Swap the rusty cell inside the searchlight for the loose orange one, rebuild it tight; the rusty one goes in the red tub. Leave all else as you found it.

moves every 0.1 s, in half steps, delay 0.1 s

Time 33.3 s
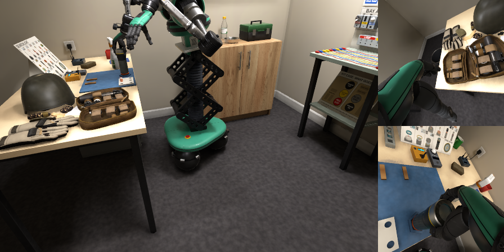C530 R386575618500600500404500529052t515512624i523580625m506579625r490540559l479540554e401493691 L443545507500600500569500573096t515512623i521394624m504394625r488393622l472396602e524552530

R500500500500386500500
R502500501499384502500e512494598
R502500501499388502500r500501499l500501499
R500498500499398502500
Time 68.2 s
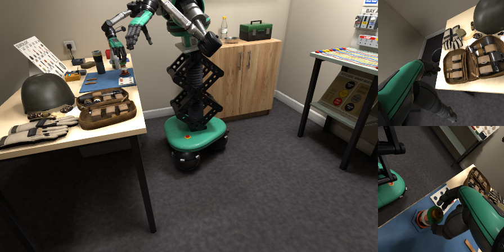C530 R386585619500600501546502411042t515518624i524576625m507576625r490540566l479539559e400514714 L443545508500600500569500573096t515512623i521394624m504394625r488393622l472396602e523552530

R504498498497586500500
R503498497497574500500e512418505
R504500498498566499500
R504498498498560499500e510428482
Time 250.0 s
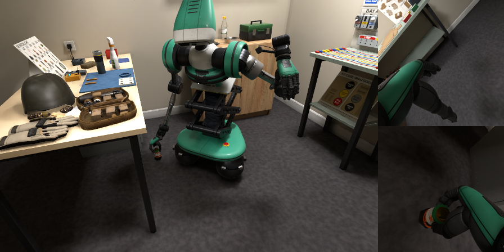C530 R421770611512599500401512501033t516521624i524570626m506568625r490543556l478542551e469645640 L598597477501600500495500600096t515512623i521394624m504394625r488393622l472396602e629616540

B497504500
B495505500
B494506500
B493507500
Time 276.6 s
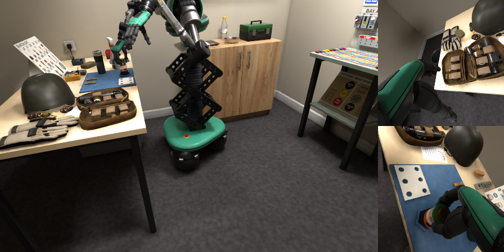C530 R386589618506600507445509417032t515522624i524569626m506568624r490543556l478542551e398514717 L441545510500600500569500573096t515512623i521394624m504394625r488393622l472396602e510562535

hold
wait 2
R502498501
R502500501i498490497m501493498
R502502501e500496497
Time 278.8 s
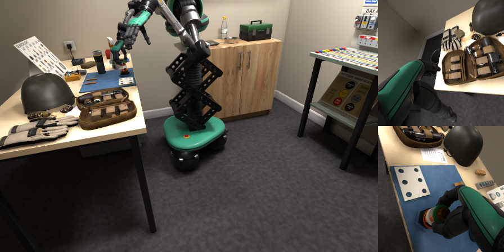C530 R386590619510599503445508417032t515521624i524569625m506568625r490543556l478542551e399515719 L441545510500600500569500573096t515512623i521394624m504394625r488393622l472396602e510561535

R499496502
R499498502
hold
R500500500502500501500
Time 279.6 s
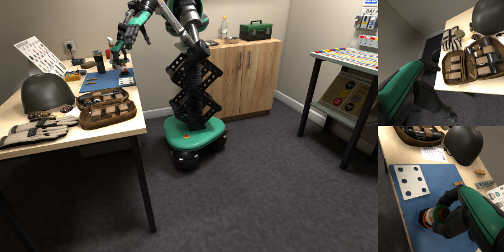C530 R386590618508600505445509417032t515521624i524569625m506568625r490543556l478542551e398515718 L441545510500600500569500573096t515512623i521394624m504394625r488393622l472396602e510561535

hold
hold
R500498500502500501500
R503500500
R504502498502500504500
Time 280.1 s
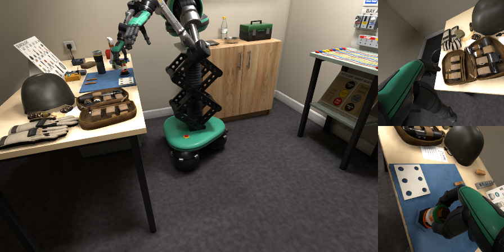C530 R386591618508600506445509417032t515521624i524569625m506568625r490543556l478542551e398515717 L441545510500600500569500573096t515512623i521394624m504394625r488393622l472396602e510561535

R504502498502500504500
R504502498503500505500
R504502498
R504502498503500503500
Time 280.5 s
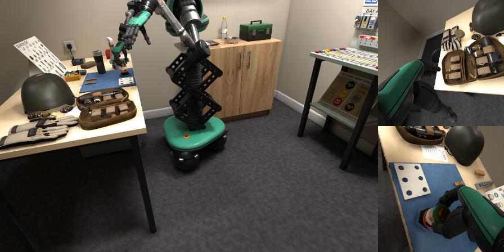C530 R386592618505600508445509417032t515521624i524569625m506568625r490543556l478542551e398515716 L441545510500600500569500573096t515512623i521394624m504394625r488393622l472396602e510561535

R503500500503500503500
R501502498
hold
hold
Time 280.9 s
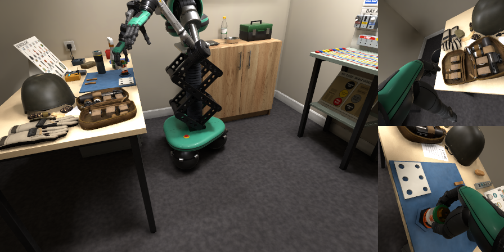C530 R387592618503600509445509417031t515521624i523569625m506567625r490543556l478542551e398515715 L441545510500600500569500573096t515512623i521394624m504394625r488393622l472396602e510561535

R502502501
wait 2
R500500500
R500500500500500500500t501512498i499494499m500495499
Rt500504500i500498500m500498500
Rt500499500i500501500m500501500
Rt500499500m500502500
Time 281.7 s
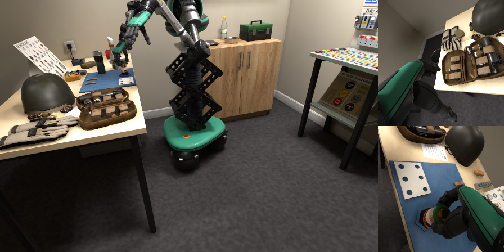C530 R387592618503600509444509417033t515520625i524569625m506567625r490543556l478542551e398515715 L441545510500600500569500573096t515512623i521394624m504394625r488393622l472396602e510561535

Rt500499500i500502500m500502500
R500498500t500499500i500502500m500502500
Ri500502500
R500498500
Rt500499500i500502500m500502500
Rt500493500i500508500m500510500r500498503l500499503
Rt500488500i500513500m500515500r500499503
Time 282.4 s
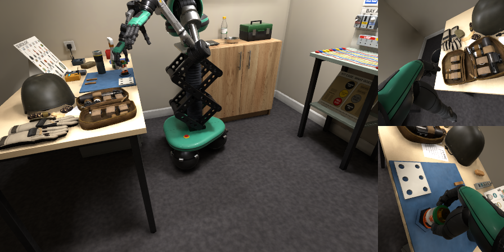C530 R387592618503600509444509417040t515517624i524573625m506572625r490543556l478542551e398515715 L441545510500600500569500573096t515512623i521394624m504394625r488393622l472396602e510561535

Rt500484500i500517500m501518500r500498507l501498506
Rt501490500r500499505l501499503
Rr500500503
Rr500500502l500500502
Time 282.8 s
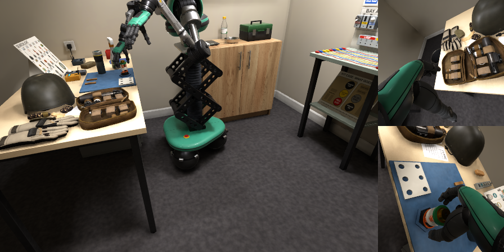C530 R387592618503600509444509417074t515502625i524591625m506591625r490541563l478540556e398515715 L441545510500600500569500573096t515512623i521394624m504394625r488393622l472396602e510561535

Rr500500502
hold
Rr500500501l500500502
Rr500499501
Rl501500501
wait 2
R489500506498500499500
R478500513496500499500
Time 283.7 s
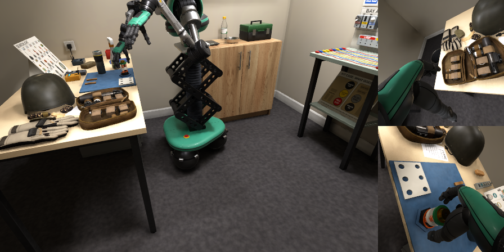C530 R387592618503600509445509417075t515501625i524592625m507592625r490540566l479540559e398515716 L441545510500600500569500573096t515512623i521394624m504394625r488393622l472396602e510561535

R468498530493500496500
R465498546488502495500e518496556
R471508560487502494500
R484522563487500494500
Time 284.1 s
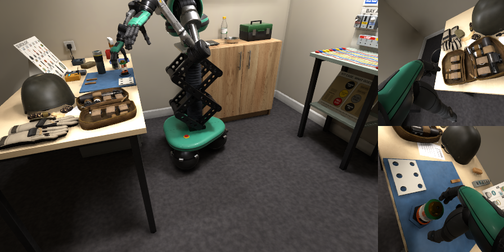C530 R380592624506600503444506417075t515501625i524592625m507592625r490540566l479540559e401515725 L441545510500600500569500573096t515512623i521394624m504394625r488393622l472396602e510561535

R499534558487500494500
R507536549487500494500
R514536536491500495500
R514534523494500495500
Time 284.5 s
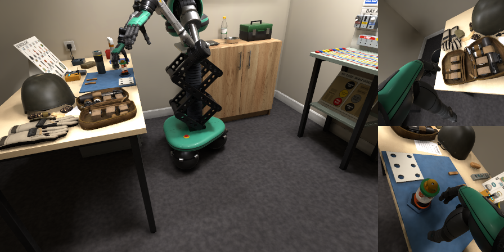C530 R381598635510599494444500417075t515501625i524592625m507592625r490540566l479540559e406519736 L441545510500600500569500573096t515512623i521394624m504394625r488393622l472396602e510561535

R514530512497500497500
R510524504
R507518498
R504514495
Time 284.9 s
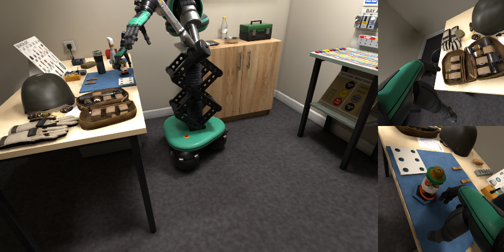C530 R383604637512599492444500417075t515501625i524592625m507592625r490540566l479540559e407522737 L441545510500600500569500573096t515512623i521394624m504394625r488393622l472396602e510561535

hold
hold
hold
R504500498
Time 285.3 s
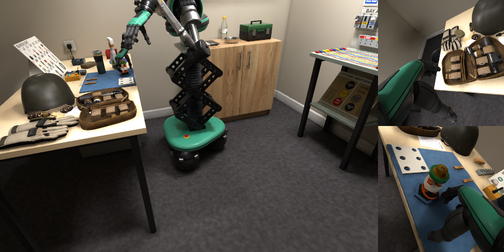C530 R383605636512599492444500417075t515501625i524592625m507592625r490540566l479540559e407523737 L441545510500600500569500573096t515512623i521394624m504394625r488393622l472396602e510561535

R507500498
R508500497
R505500497
R505500497
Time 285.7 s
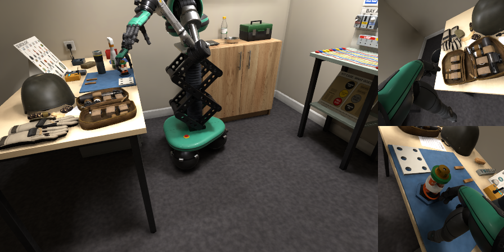C530 R385606636512599492444500417075t515501625i524592625m507592625r490540566l479540559e407523736 L441545510500600500569500573096t515512623i521394624m504394625r488393622l472396602e510561535

hold
R503500497
R503500497
hold
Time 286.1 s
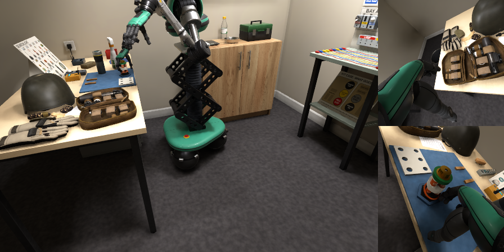C530 R385606635512599492444500417075t515501625i524592625m507592625r490540566l479540559e407524736 L441545510500600500569500573096t515512623i521394624m504394625r488393622l472396602e510561535

hold
hold
R496494505
R492486509
R492464509e502472510
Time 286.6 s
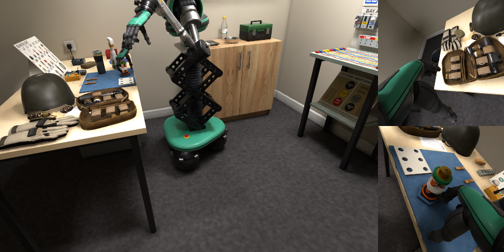C530 R385605636512599492444500417075t515501625i524592625m507592625r490540566l479540559e407523737 L441545510500600500569500573096t515512623i521394624m504394625r488393622l472396602e510561535

R493440508
R495418503502498504500
R500410500505494507500
R505416488506492508500
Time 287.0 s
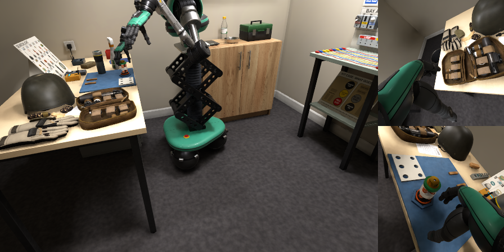C530 R384590637509599493446499416075t515502625i524592625m507592625r490540566l479540559e409515740 L441545510500600500569500573096t515512623i521394624m504394625r488393622l472396602e510562535

R507430474506490508500t500502500i500496500m500497500
R510452450508490509500t500508500i500491500m500491500e475470459
R514470430508490509500t500511500i500487500m500488500e463476433
R513490421506494508500t500511500i500487500m500488500e461486423
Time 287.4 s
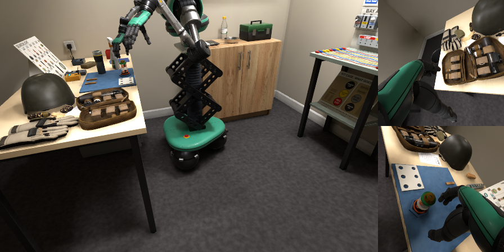C530 R385579628503600498451500413059t516509625i524583625m507584625r490540566l479540559e404510732 L441545510500600499569500573096t515512623i521394624m504394625r488393622l472396602e510561535

R512504428503496505500t499510500i500488500m500488500e467496428
R507504456t499510500i500495500m500495500e482502457
R503502484500498503500t500508500i500496500m500495500
Rt500501500m500498500
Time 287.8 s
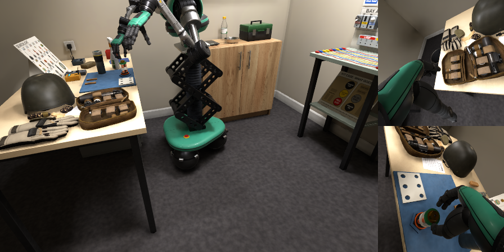C530 R386580618500600500453500412037t515521625i524572625m506573625r490540566l479540559e400509723 L441545509500600500569500573096t515512623i521394624m504394625r488393622l472396602e510562535

R502500501t501505498i499494499m500494499r500500498l500500499
Rt500502499i500499500m500499500r500501500l500499500
R500506500t500508499i500498500m500498500r500500499l500500499
R502518501t500499500i500501500m500500501r500500501l500500501
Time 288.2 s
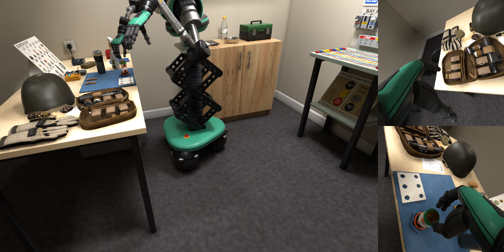C530 R387580619500600500453500411029t515525624i524569625m507570625r490540565l479539559e400510723 L441545510500600500569500573096t515512623i521394624m504394625r488393622l472396602e510562535

R500528503t500505499i500497499m500497499r500500499l500500499
R500528503t500497501i500502500m500501500r500500501l500500501
R500522500
R501514498
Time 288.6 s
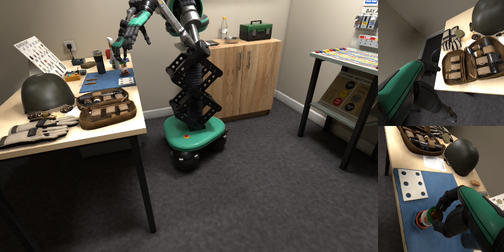C530 R386586619500600500453500412030t515525624i524570625m507570625r490540566l478539560e400513722 L441545510500600500569500573096t515512623i521394624m504394625r488393622l472396602e510562535

R501510498
hold
hold
Rm500501501
hold
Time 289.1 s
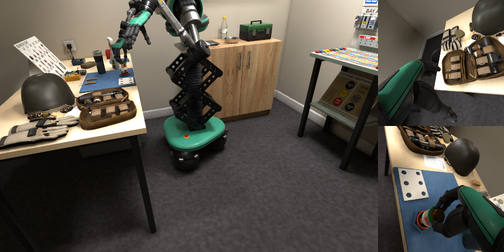C530 R387586619499600500453500412031t515523624i524570625m506569625r490540566l478539560e400513722 L441545510500600500569500573096t515512623i521394624m504394625r488393622l472396602e510562535

Rm500502501
R500496503
R500492503
Rm500502501
Rm500499500
Rm500499500
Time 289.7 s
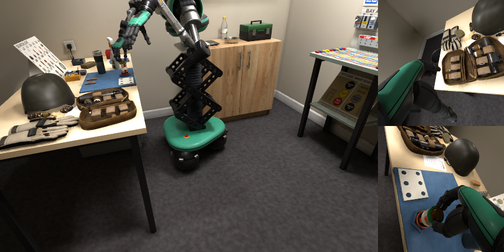C530 R386586619500600500453500412032t515523624i524570625m506571626r490540566l478539560e400513722 L441545510500600500569500573096t515512623i521394624m504394625r488393622l472396602e510562535

Rt500505500i500496501m500494500
hold
Rt500505500i500495500m500494500
Rt500504500i500493499m500499499
Rt500504500i500498499
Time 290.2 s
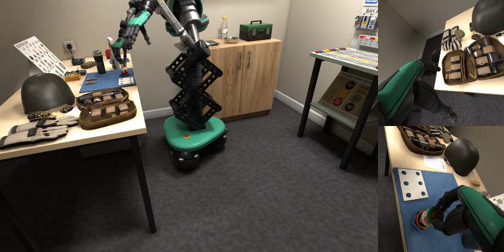C530 R386585619500600500453500411021t515529625i524565626m506566626r490540566l478539560e400513722 L441545510500600500569500573096t515512623i521394624m504394625r488393622l472396602e510562535

Rt500500499i500499500m500498500
Rt501510497i499494498m500493498r500500499l501500499
Rt502520493i498488496m499488496r500500497l501500497
hold
Rt502518494i498490497r500500497l501500497
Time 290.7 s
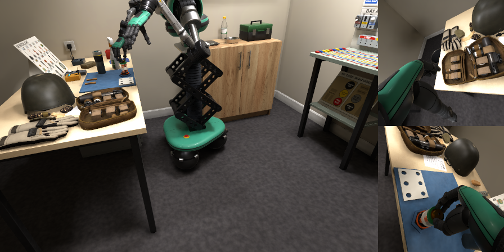C530 R387586619500600500454500411017t515531624i524564625m506564625r490540563l479539557e400513722 L441545510500600500569500573096t515512623i521394624m504394625r488393622l472396602e510562535

Rt502519494r500500497
Rt503522492i498488496m500489495r500500497l500500498
R500500500500502500500t503524491i498487496m500488495r500500497l500500498
Rt504525490i498486496m500487494r500500497l500500498
Rr500501497l500501498
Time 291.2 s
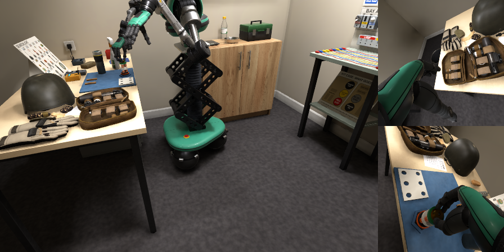C530 R386586619500600500453500412017t515532624i523564625m506564625r490540560l479539554e400513722 L441545510500600500569500573096t515512623i521394624m504394625r488393622l472396602e510562535

Rl500501498
hold
Ri498486495r500501499l500501499
hold
R502498501500502500500
R502498501500510500500r499501499l500501499
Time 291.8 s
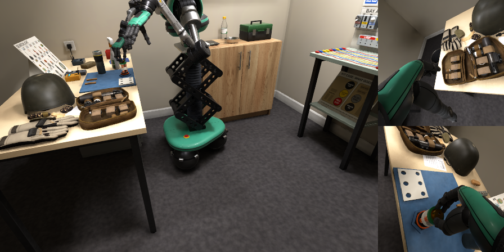C530 R386586619500600500453500412016t515532624i524563625m506564625r490541557l478541552e400513722 L441545510500600500569500573096t515512623i521394624m504394625r488393622l472396602e510562535

R500500500500520500500t503522492i498488496m500488495
R501500498500526500500t503525490i497487495m500487494r499501499
R500500500500524500500t504525490r500501500e497500492
R500500500500516500500m499486494
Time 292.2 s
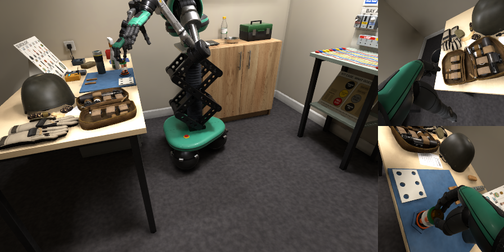C530 R387586619500600500442500419017t513532624i524563625m507564625r490542556l478542551e399514721 L441545510500600500569500573096t515512623i521394624m504394625r488393622l472396602e510562535

Rt507525491r500501500
hold
hold
R500498503500484500500
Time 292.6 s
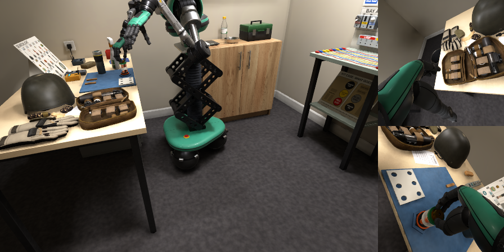C530 R387586618500600500438500422017t512532624i523563625m507564625r490543556l478542551e399514721 L441545510500600500569500573096t515512623i521394624m504394625r488393622l472396602e510562535

R500498503500470500500t508525490
R499498502500476500500
hold
hold
